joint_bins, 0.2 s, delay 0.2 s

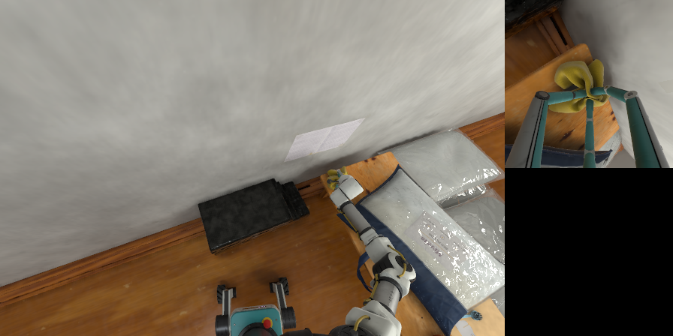R joints 45 47 -50 68 27 -44 76, 733 -553 397, 47 -25 -85, 58 -63 51, 10, tips 0 -10 196, 12 3 198, -8 7 197. Torso joints 138. Base. Head -6 66. Camera 306 -15 1620, 40 -4 -91, -10 -99 0

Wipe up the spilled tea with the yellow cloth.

120 121 159 142 119 113 113 15 128 128 128 128 128 128 128 128 128 116 128 128 128 128 128
